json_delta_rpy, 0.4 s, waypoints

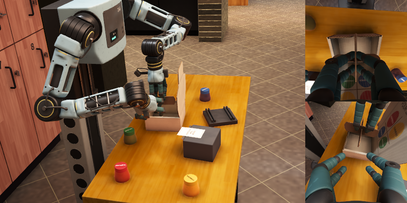R 288 -149 122, -1 73 -69, 95 21 21, 47, tips 19 -32 131, 19 32 131, -19 32 131, -19 -32 131. L 283 -15 119, 5 4 -100, -3 100 4, 0, tips 19 5 130, 19 -7 131, -19 -7 130, -19 6 130. Base. Camera 698 -1372 791, -28 85 -44, 96 28 -8

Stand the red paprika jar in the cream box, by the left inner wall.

{"right": {"position": {"x": 2.1, "y": -96.2, "z": -4.3}, "rotation": {"roll": -13.6, "pitch": -14.4, "yaw": 21.0}, "grip": 0.43, "thumb": {"thumb_x": 0.0, "thumb_y": 0.0, "thumb_z": 0.1}, "index": {"index_x": 0.0, "index_y": 1.2, "index_z": -0.4}, "middle": {"middle_x": 0.0, "middle_y": 0.9, "middle_z": -0.2}, "ring": {"ring_x": 0.0, "ring_y": -0.6, "ring_z": -0.1}}, "left": {"position": {"x": 15.9, "y": -0.1, "z": 7.0}, "rotation": {"roll": -2.2, "pitch": 2.9, "yaw": 2.2}, "thumb": {"thumb_x": 0.0, "thumb_y": -18.0, "thumb_z": -10.7}, "index": {"index_x": 0.0, "index_y": 28.6, "index_z": -18.6}, "middle": {"middle_x": 0.0, "middle_y": 28.1, "middle_z": -18.2}, "ring": {"ring_x": 0.0, "ring_y": -27.3, "ring_z": -18.5}}, "base": {"forward": 0.0, "left": -0.2, "turn_left": 0.0}}
